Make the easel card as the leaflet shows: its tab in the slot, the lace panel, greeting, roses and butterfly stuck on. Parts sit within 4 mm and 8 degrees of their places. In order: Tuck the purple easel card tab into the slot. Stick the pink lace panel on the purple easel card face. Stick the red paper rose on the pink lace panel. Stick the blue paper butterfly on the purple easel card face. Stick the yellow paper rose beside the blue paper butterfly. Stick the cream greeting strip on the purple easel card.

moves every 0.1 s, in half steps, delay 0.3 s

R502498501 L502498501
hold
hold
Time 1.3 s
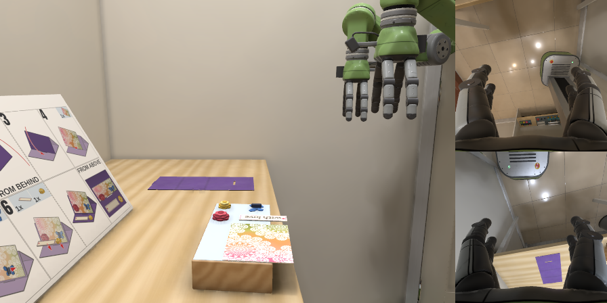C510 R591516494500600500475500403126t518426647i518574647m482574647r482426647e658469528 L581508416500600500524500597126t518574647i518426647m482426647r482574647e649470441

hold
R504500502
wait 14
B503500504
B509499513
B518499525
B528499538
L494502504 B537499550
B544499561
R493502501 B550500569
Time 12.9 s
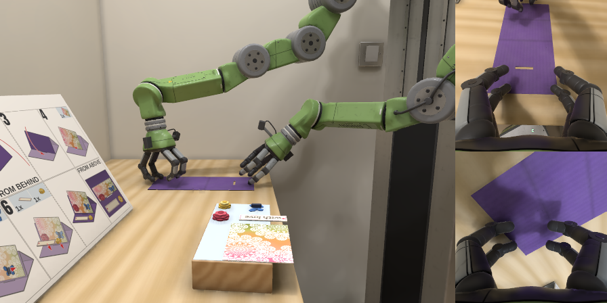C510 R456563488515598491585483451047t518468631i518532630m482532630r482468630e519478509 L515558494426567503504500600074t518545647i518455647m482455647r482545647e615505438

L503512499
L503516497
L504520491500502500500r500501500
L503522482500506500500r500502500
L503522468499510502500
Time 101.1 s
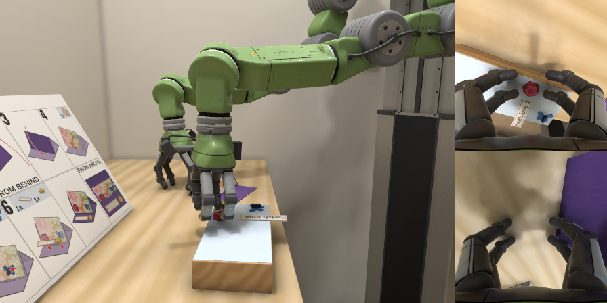C510 R468561476507600496589492456060t518462646i518538646m482538646r482462646e536490505 L494554394495600499475500597040t518528631i518472630m482472631r482528631e571476416

hold
Lt500493500i500505500m500505500r500495500
Lt500487500i500511500m500511500r500489500
Li500512500m500511500r500488500
Lt500502500i500501500m500501500r500499500
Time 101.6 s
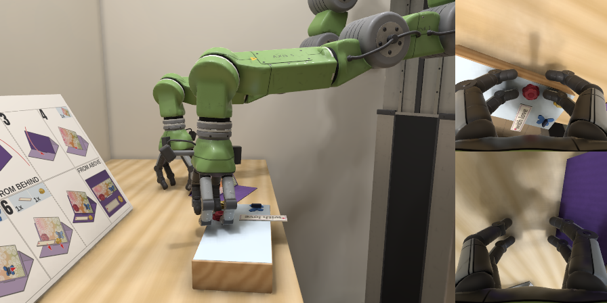C510 R468561476507600496589492456060t518462646i518538646m482538646r482462647e536490505 L494555394495600499475500597040t518528631i518472630m482473630r482528630e570477416

Lt500503499i500501498m500501499r500498499
Rr500500499 Lt500501498i500503497m500505497r500495497
Li500505497
Lt500495498i500506498m500508498r500492498
Lt500496499i500504499r500492498
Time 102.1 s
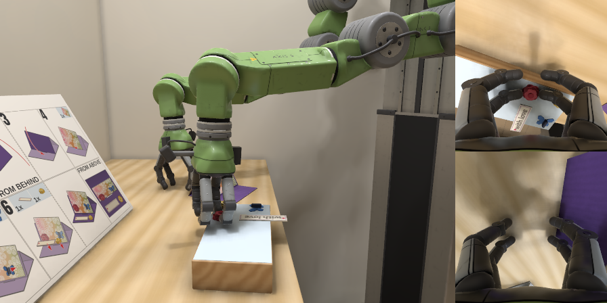C510 R468561476507600496589492456060t518462646i518538646m482538646r482462647e536490505 L494555394495600499475500597024t518521630i518481630m482479629r482521629e570477416

hold
hold
Rr500500501
hold
hold
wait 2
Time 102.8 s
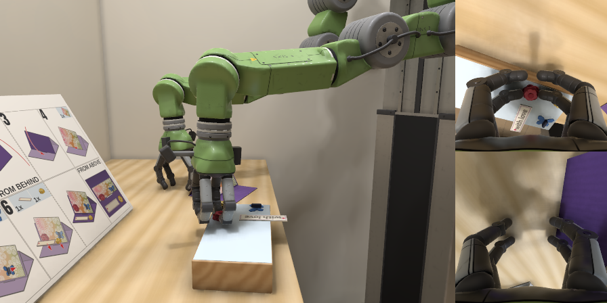C510 R468561476507600496589492456060t518462646i518538646m482538646r482462646e536490505 L494555394495600499475500597012t518515628i518487627m482480629r482520630e570477416

hold
hold
hold
hold
hold
hold
hold
hold
Rr500499500
hold
hold
hold
hold
hold
hold
Rr500499501
hold
hold
hold
hold
hold
Rr500499500
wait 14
Rr500498500
hold
hold
hold
L504498502
Rr500499500 L504494502
L504490502
L502484501m500508497
L502476501
L502472505501502503500
Re496496498 L503474523504504511500e524512510
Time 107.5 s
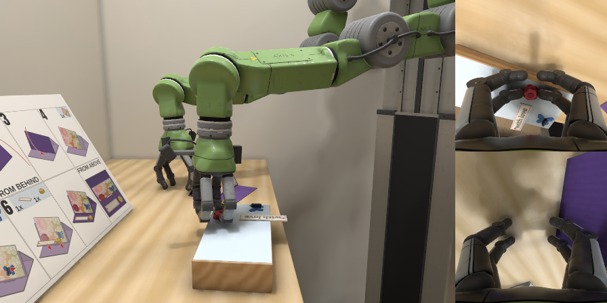C510 R468561476507600496589492456060t518462646i518538646m482538646r482462646e536490505 L495555394495600499475500597012t518515628i518487627m482480630r482520630e571477416

L505482544507506518500
L507484560510510526500
Rr500498501 L507484570513512532500
L507484575512512533500
R502500501r500499501 L506486577514512534500
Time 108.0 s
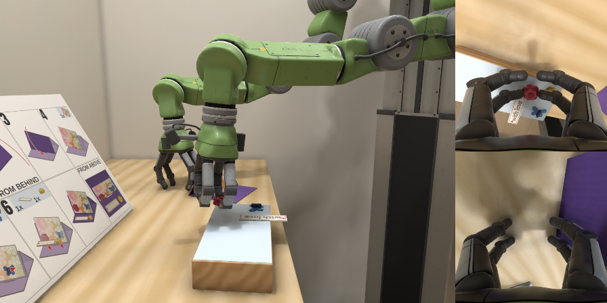C510 R468562476507600496589492456060t518462646i518538646m482538646r482462646e536489505 L494549398487599502477496597012t518515628i518487627m482480630r482520630e577479419

L505490579514512534500
L506494577514512534500
L506498577513512536500
L506504577511512535500
L506510577510510537500
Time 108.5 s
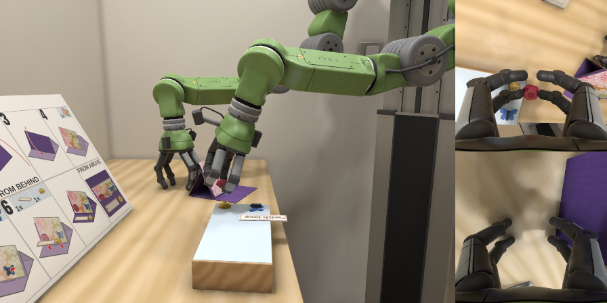C510 R468561476507600496589492456060t518462646i518538646m482538646r482462647e536489505 L495545418460591514491481598012t518515628i518487627m482480630r482520630e595486426

L504514576510510537500
L506518577510510537500
L506520577510510537500
L507520570510510537500
L505520563508508532500
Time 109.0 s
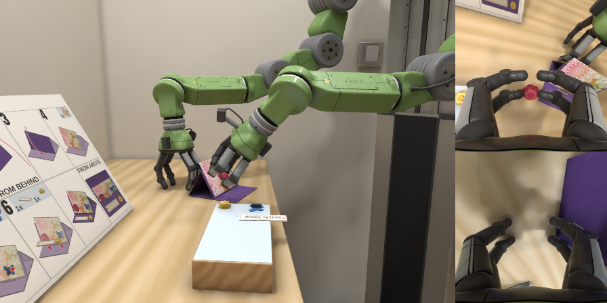C510 R468561476507600496589492456060t518462646i518538646m482538646r482462647e536489505 L495546438436572527508472596012t518515628i518487627m482480630r482520630e611493430

L504516547507506525500
L503510534505504518500
L503506519502502510500
L501502507500500504500
Rr500498500
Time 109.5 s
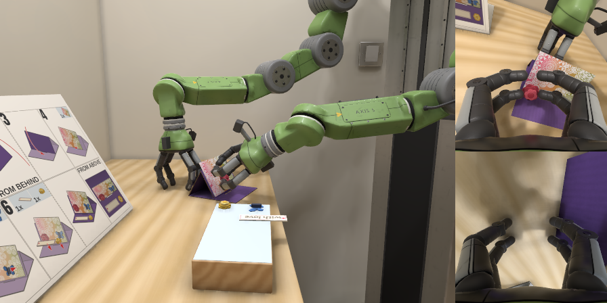C510 R468561476507600496589492456060t518462646i518538646m482538646r482462647e536489505 L495550455421550536524470592012t518515628i518487627m482480630r482520630e620500432

L502500501
hold
hold
hold
hold
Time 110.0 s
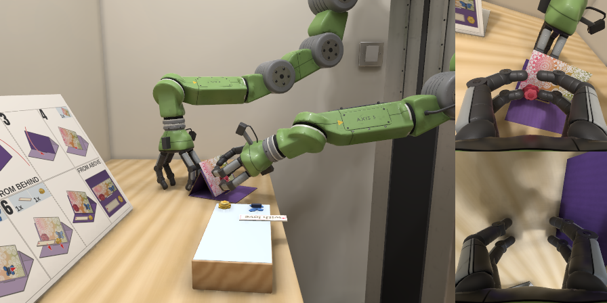C510 R468561476507600496589492456060t518462646i518538646m482538646r482462647e536489505 L495550458419546537526471592012t518515628i518487627m482480630r482520630e620501432

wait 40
R508500497502500501500 L494516504
R513500495503500503500 L487530510
R517498492 L484528511
R516498494501498503500 L485516509
R511498496r500501500 L488506508
Rr500502500 L491502507
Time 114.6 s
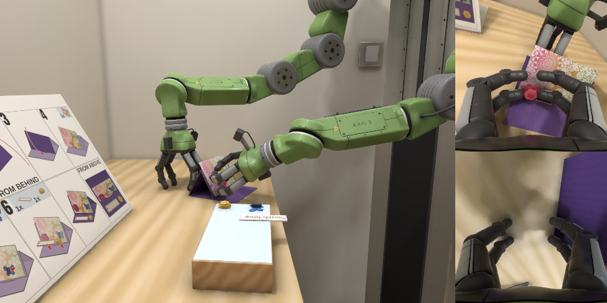C510 R470562476506600497590494456060t518462646i518538646m482538646r482460647e537490505 L493555459419546537526470592012t518515628i518487627m482480630r482520630e618503432

L491502505
L491504505
Ri500503500m500503500
Rm500504500
Ri500504500m500505500
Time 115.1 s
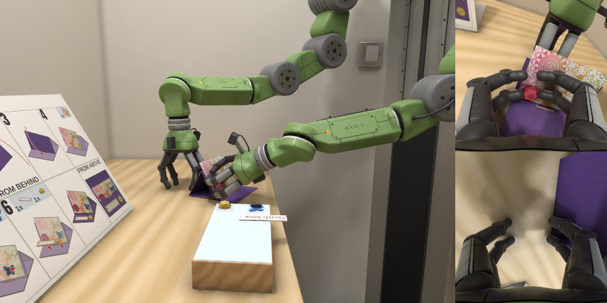C510 R471561475505600497590495457058t518462646i518536646m482535646r482461647e539491505 L490556460419546537526471592012t518515628i518487627m482480630r482520629e614503432

Ri500505501
Rm500506501
Ri500506501
Ri500506500m500507500
hold
hold
Rm500507500
Ri500506499
Rm500507500
Rm500508500
Ri500507500
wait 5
Rm500508500
hold
hold
Ri500507500m500508499
hold
hold
hold
hold
Rm500508500 L497502503501500503500
hold
Ri500507501
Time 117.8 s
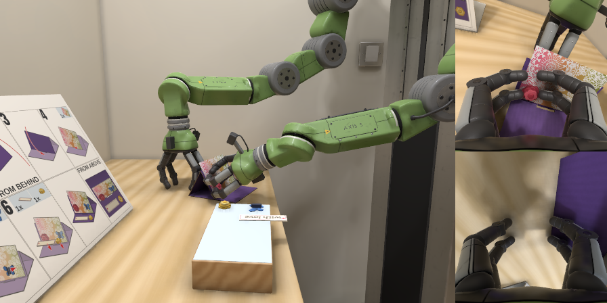C510 R470561475505600497590495457060t518462646i518538647m482538646r482462647e539491505 L490556460420546537526470592012t518515628i518487627m482480629r482520629e614503432

hold
hold
Ri500506500
hold
Rm500508501
hold
Ri500505499
hold
hold
hold
hold
Rm500507499
Ri500505499m500506499
hold
Ri500505500
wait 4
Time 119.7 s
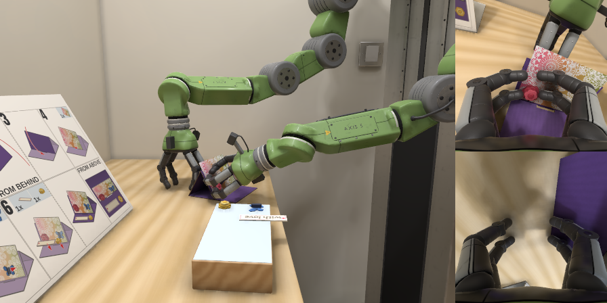C510 R470561475505600497590494457060t518462646i518538646m482538647r482462647e539491505 L490556460419546538526470592012t518515628i518487627m482480629r482520629e614503432

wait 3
Lt500502501i500497501m500505499r500495499
Lt500507502i500492503m500499501r500501501
Ri500505501 Lt500510502i500488503m500495501r500505501
L498502504t500509502i500489503m500493502r500506502
Lt500506502m500493502r500507502
Ri500504500 Lt500505502m500493503r500507503
Lm500493503r500508503
Lm500493503r500507504
Ri500504500 Lt500503501m500493503r500507504
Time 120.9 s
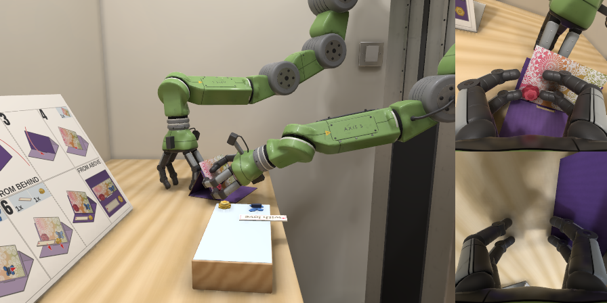C510 R470561475505600497590494457061t518462646i518539647m482538647r482462647e539490505 L490556460419546538526470592032t518524630i518475630m482478629r482522628e614503432

Lt500503501r500507504
L497500503m500494504r500507504
Ri500503500 L499500502m500494504
L499498502t500501501r500507504
Ri500503499 L502498501t500499500r500507504
L508492497t500498500
L517488492500500500500t500498499
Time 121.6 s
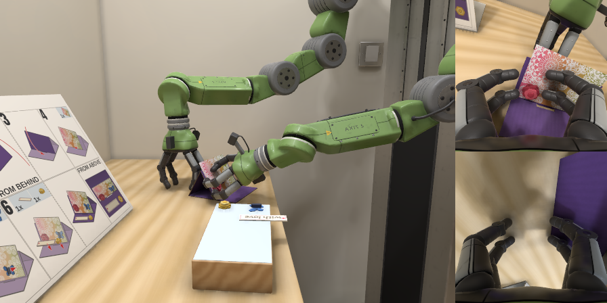C510 R470561475505600497590494457061t518462646i518538647m482538647r482462647e539490505 L491556460419546538526470592038t518528631i518474631m482473630r482526630e614503432

R498502504 L526480481497500497500m500500501r500503502
R490498513i500500501m500501500 L533470469495500491500m500503499r500498500
R495498526i500498500m500496500 L532468457491500481500m500505498r500495498
R509498539i500497500m500494500 L523468447488500473500r500495497
R521498546 L517470440484500467500
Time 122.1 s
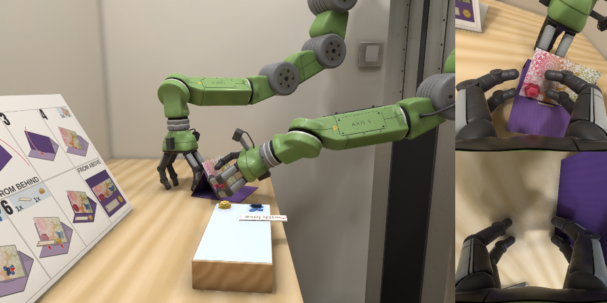C510 R470562475505600497590494457063t518462646i518541646m482544646r482462647e539491505 L494553457420548537526471592036t518527630i518474631m482469633r482532634e618502432

R524498550 L518470438483500464500m500501499r500498499
R523500543 L517474435483498464500
R518500534 L517478435483498464500
R511500520 L517482435481500463500
L517486435481500463500
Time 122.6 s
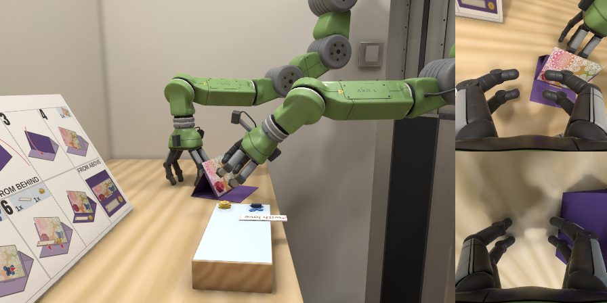C510 R473561486505600497590495457061t518462646i518538646m482539646r482462647e543493510 L501546443436570530519476595036t518526630i518474631m482474631r482527631e618495431

L517492435481500463500
L516498437481500463500
L518502438483500464500
L518504438483500464500
L516508442482500466500
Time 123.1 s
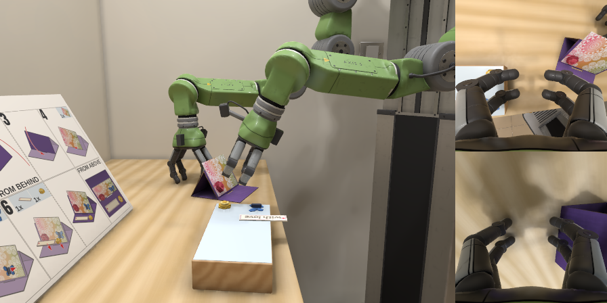C510 R475561490505600497590494457061t518462646i518538646m482538646r482462647e546494512 L505544426461590517513487598036t518526630i518474631m482474631r482526631e608488429

L514508447485500470500
L511506459489500476500
L508502471490498483500
L507500483493500491500
hold
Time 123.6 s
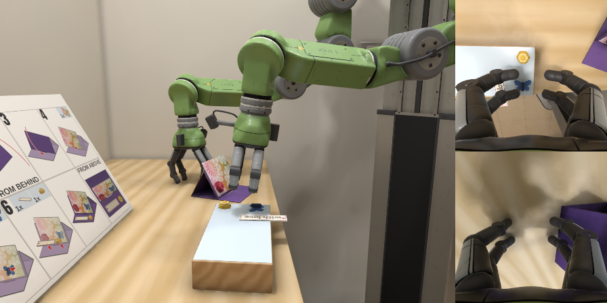C510 R475561490505600497590494457061t518462646i518538646m482538646r482462647e546494512 L510546411489599505510497599036t518526630i518474631m482474631r482526631e594482425

hold
hold
hold
hold
R503498499
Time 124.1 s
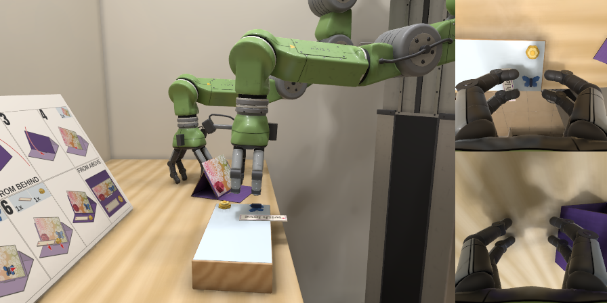C510 R475561490505600497590494457061t518462646i518538646m482538646r482462647e546494512 L511546408495600501510500599036t518526630i518474631m482474631r482526631e590481424

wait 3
L502512501500498500500t500496500i500505500m500505500r500495500
L502524501
L503530499t500496500i500505500m500505500r500495500
L503526499t500497500i500505500m500505500r500495500
L504520502i500504500m500505500r500495500
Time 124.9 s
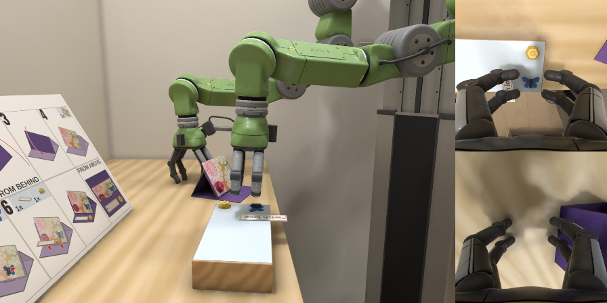C510 R475561489505600497590494457061t518462646i518538646m482538646r482462647e546494512 L511548408495600501509499600033t518525630i518476631m482476631r482524631e590481424

L504514502t500498500
L502512501t500497500i500502500
L503510499t500501500
Lt500499499i500505498m500504498r500496498
Lt500498500i500501500m500500501r500500499
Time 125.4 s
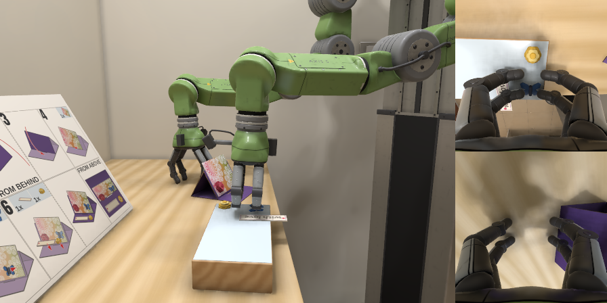C510 R475561489505600497590494457061t518462646i518538646m482538646r482462647e546494512 L511554408495600501509499600022t518520630i518482631m482483631r482517631e589483424

Li500502499m500502499r500498499
Li500498501m500498501r500502501
L502500501t500498501i500502501m500502501r500498501
Lt500495500i500504501m500504501r500496501
Lt500495500i500505500
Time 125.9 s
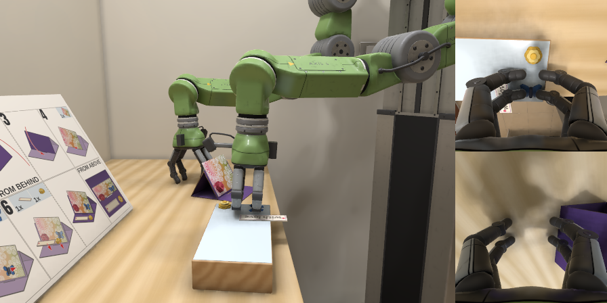C510 R475561489505600497590494457061t518462646i518538646m482538646r482462647e546494512 L511555408495600501509500600017t518518630i518485630m482485630r482516630e589484424

Lt500495500i500505500m500505500r500495500
Lt500496500i500505500m500505500r500495500
Lt500496500i500505500m500505500r500495500
Lt500496500i500505500m500499500r500495500
Lt500496500i500504500m500499500r500501500
Lt500496500r500501500
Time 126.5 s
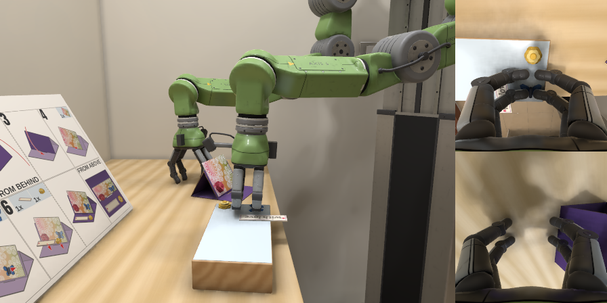C510 R475561489505600497590494457061t518462646i518538646m482538646r482462647e546494512 L511555408495600501509500600005t518511631i518490631m482490630r482510630e589484424

Lt500500499i500502499m500502499r500498499
Lt500500498i500504497m500504498r500496498
Lt500500498
Lt500498499m500504499r500495499
Lm500504499
L503496499
L503492499
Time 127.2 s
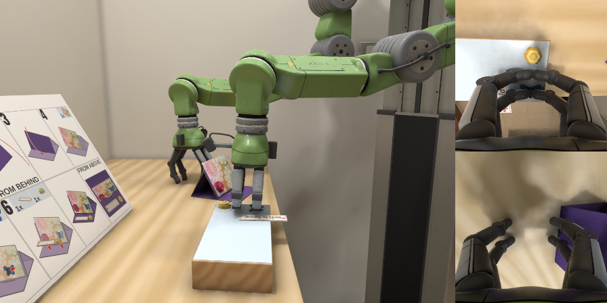C510 R475561489505600497590494457061t518462646i518538646m482538646r482462647e546494512 L511555408495600501509500600000t518508630i518495630m482490630r482509630e589484424

L503488499r500496498
L500482500
Re498498499 L501476503e500500500
L503474508501500503500
L502476527504504511500
L500480546507508518500
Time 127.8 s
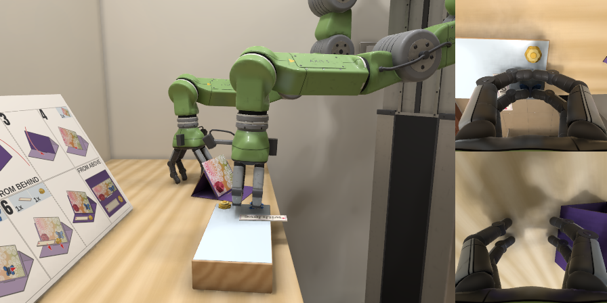C510 R475561489505600497590494457061t518462646i518538646m482538646r482462647e546494512 L511553408495600501509500600000t518508630i518495630m482490631r482508631e590483424

L498482565510510526500t500499499
L497482577513510532500
L498482582512512533500
L498484582514512534500
L497488584514512534500
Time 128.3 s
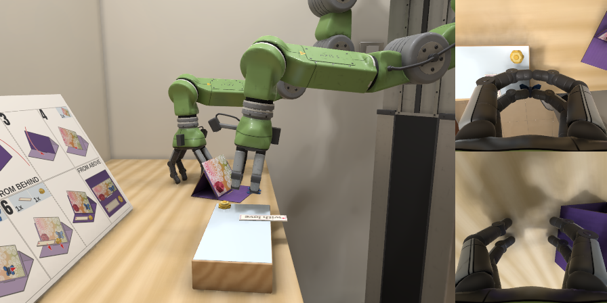C510 R475561489505600497590494457061t518462646i518538646m482538646r482462647e546493512 L510547416483598506514497599000t518508630i518495630m482490631r482508631e597484427

L497492584514512534500
L498498582513512536500
L498502582512512538500i500502499
L499508582510510537500
L499512584510510537500
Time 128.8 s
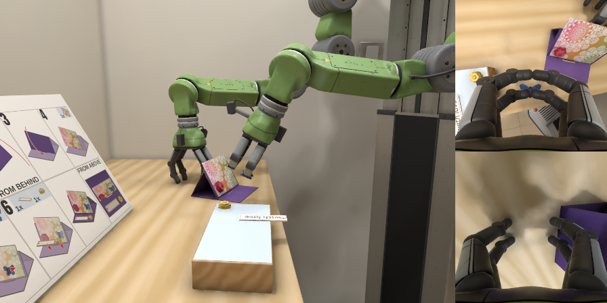C510 R475561490505600497590494457061t518462646i518538646m482538646r482462647e546493512 L508543439456588519526492596000t518508630i518495630m482490631r482508631e613489431

L497516584510510537500
L496520581510510537500
L498520575508508536500
L499518569508508532500
L499514554507506525500
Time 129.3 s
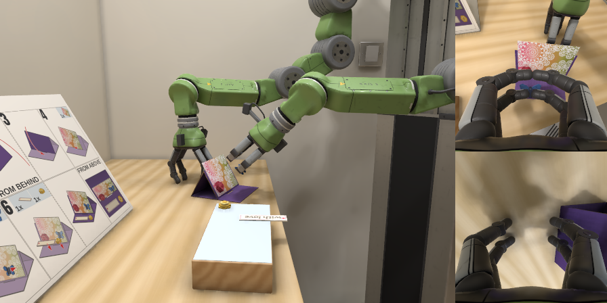C510 R475561490505600497590494457061t518462646i518538646m482538646r482462647e546493512 L506545461433567531537495593000t518508630i518495630m482490631r482508631e624495431

L499510539505504518500
L500506520504502511500
L501500507
hold
hold
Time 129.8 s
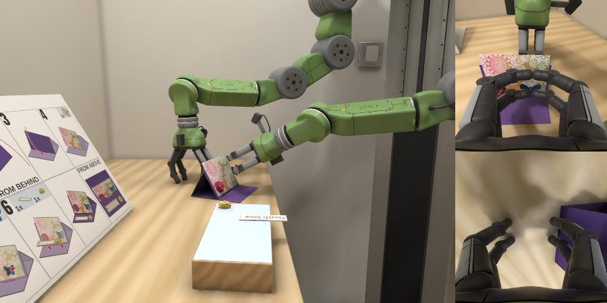C510 R475561489505600497590494457061t518462646i518538646m482538646r482462647e546493512 L504548476421547538543499590000t518508630i518495630m482490631r482508631e626500430

R506498496500498500500 L499516506497496501500
R511498494500496500500 L495530511497494503500
R512498492500496500500 L493530512497494501500
R512500492500496500500 L491518511
R512500492500494500500 L490508509500498500500
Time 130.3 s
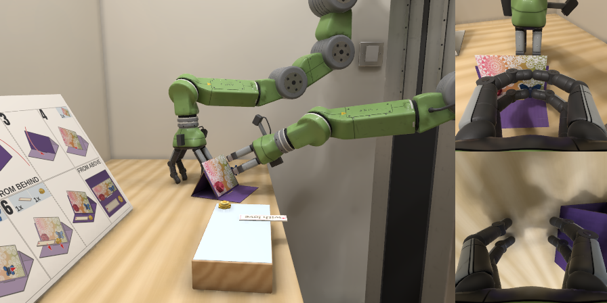C510 R475561489505600497590494457061t518462646i518538646m482538646r482462647e546493512 L504550478419546538542500591000t518508630i518495630m482490631r482508631e625500430

R511500494 L491504505
L494502504
R505498498 L494504504
L492504503
R503500499m500503500 L492506503
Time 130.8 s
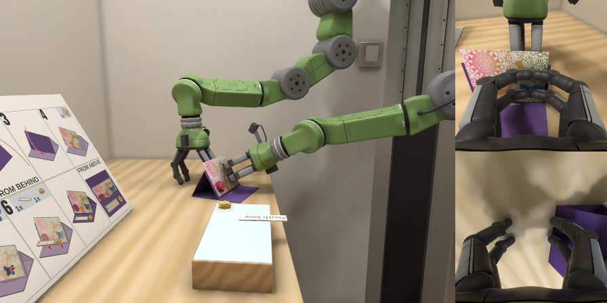C510 R478561487505600498592494461060t518462646i518538646m482538646r482462647e548494512 L501554480418545535540501592000t518508630i518495630m482490631r482508631e621501432

Ri500504501
Ri500505501m500505501 Lt500499499
Ri500506501
Ri500506500m500506500
Ri500506500
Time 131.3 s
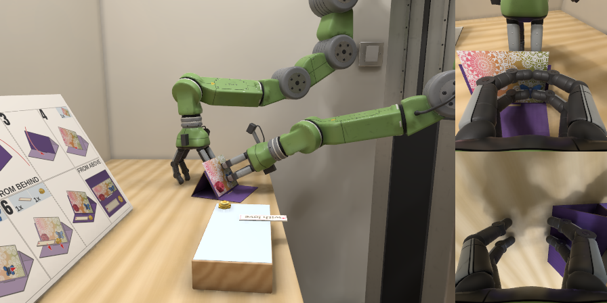C510 R478561487505600498592495461057t518462646i518534646m482535646r482462647e548494512 L500555481418546535540501592000t518508630i518495630m482490629r482508630e619501432

Ri500507500m500506500
hold
Ri500508500m500506500 L499504502t500504500i500496499m500499500r500501500
Rm500506500 Lt500512501i500486500m500490501r500511501
Rm500506500 L502502501t500517502i500479501m500484501r500517501
Ri500508500m500506500 L507498499t500515502i500482501m500483502r500518502
L515490496m500484502r500516502
L522486490t500505501m500488502r500512501
R494498504m500501500 L526478474498498495500t500502500m500494501r500504500
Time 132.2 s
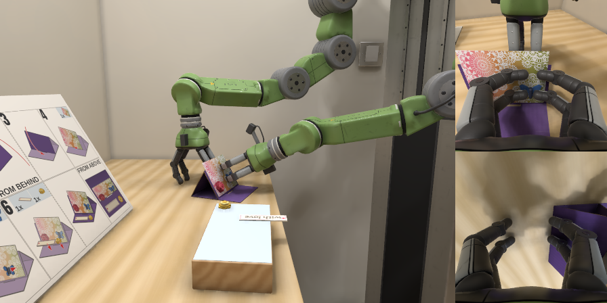C510 R477561487505600498592494461059t518462646i518537647m482538647r482462647e548494512 L500555481418546535540501592018t518518631i518485630m482486628r482514629e619501432

R482494512i500497500m500497500 L526472459497498488500t500499498m500501500r500498500
R473486523i500495500m500496500 L516472444495496476500m500504500
R470476535i500494500m500496500 L503474432495494467500
R463460550499500497500 L497474427493494465500
R459452561 L497476425492494464500
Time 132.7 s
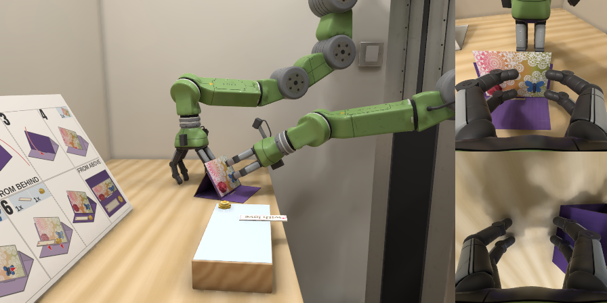C510 R476561488505600498592494461066t518462646i518544647m482542647r482462647e547493512 L505551475420550533539501592038t518528632i518474631m482470631r482529630e626499430

R461450561499500497500 L497478425491492461500
R466456555 L496480424491492461500
R476464542501500498500 L496484422490492463500
R484474528 L497488420490492463500
R492484514 L496492422490492463500
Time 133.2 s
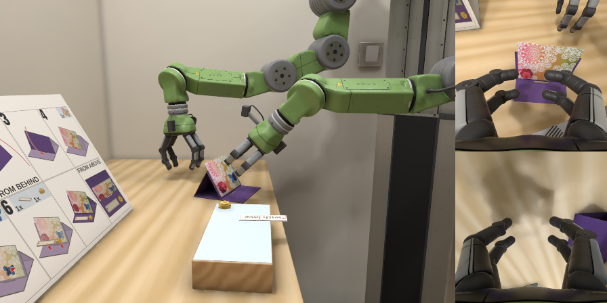C510 R466552501507600497592492461060t518462646i518538647m482538647r482462647e538488515 L506546457437573526533495594037t518526630i518474631m482474631r482526630e622493432

L496494422488490462500
R502498501 L496500422488490462500
L496504422488490462500
L496506424487490464500
L497508425487490464500
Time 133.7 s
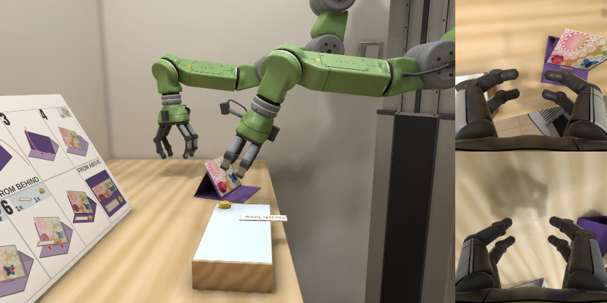C510 R462546508508600497592491461060t518462646i518538647m482538647r482462647e534484517 L505544437463591516524493597037t518526630i518474631m482474631r482526630e606486431

L498508429488492467500
L499506436488492471500
L499504452490494478500
L501502468494496484500
L501500483497498492500
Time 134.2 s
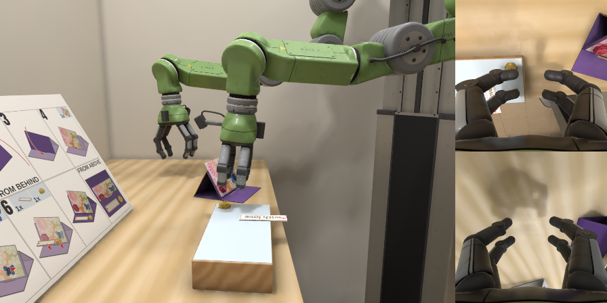C510 R462546508508600497592492461060t518462646i518538647m482538647r482462647e534484517 L505546417493600505514496599036t518526630i518474631m482474631r482526630e586479426

hold
hold
hold
hold
L503500499
